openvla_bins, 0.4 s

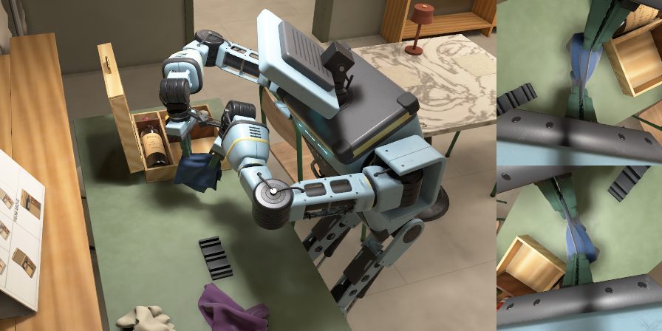R -184 -41 1646, 10 82 57, -33 57 -75, 2. L -104 -8 1636, -39 64 66, 33 -58 75, 3. Base. Camera 1192, 3 -78 -62

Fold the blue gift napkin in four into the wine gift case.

137 106 148 127 164 156 13 130 116 138 128 165 158 14 128 128 128
